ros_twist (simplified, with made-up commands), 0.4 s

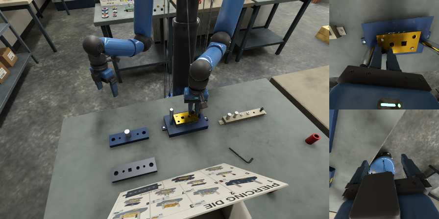R 428 -416 117, 6 -4 -100, -50 -87 0, 94. L 525 -3 76, 1 0 -100, -1 -100 0, 18. Base. Camera 989 -113 645, -64 -3 -77, -2 100 -3

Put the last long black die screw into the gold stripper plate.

right_twist: {linear: {x: 0.000, y: 0.000, z: 0.000}, angular: {x: 0.00, y: 0.00, z: 0.00}}
right_gripper: {position: 0.094}
left_twist: {linear: {x: 0.001, y: 0.000, z: 0.043}, angular: {x: 0.00, y: 0.00, z: 0.00}}
left_gripper: {position: 0.018}
cmd_vel: {linear: {x: 0.000, y: 0.000}, angular: {z: 0.000}}
